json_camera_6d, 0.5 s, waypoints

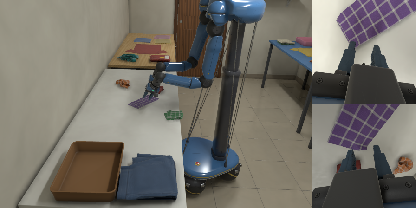R -39 -121 2123, -33 70 63, -95 -23 -23, 38. L -68 -55 1993, -43 59 68, 90 31 30, 35. Base. Camera 950, 2 -89 -45
{"right": {"position": [-0.039, -0.121, 2.123], "rotation": [0.016, 0.675, -0.737, -0.945, -0.230, -0.231], "gripper": 0.038}, "left": {"position": [-0.068, -0.055, 1.993], "rotation": [0.032, -0.744, 0.667, 0.902, 0.309, 0.302], "gripper": 0.035}, "base": [0.000, 0.000, 0.000]}

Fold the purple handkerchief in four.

{"right": {"position": [-0.086, -0.102, 2.123], "rotation": [0.442, 0.554, -0.705, -0.875, 0.095, -0.474], "gripper": 0.041}, "left": {"position": [-0.062, -0.056, 2.029], "rotation": [-0.379, -0.747, 0.546, 0.846, -0.041, 0.531], "gripper": 0.040}, "base": [0.000, 0.000, 0.000]}
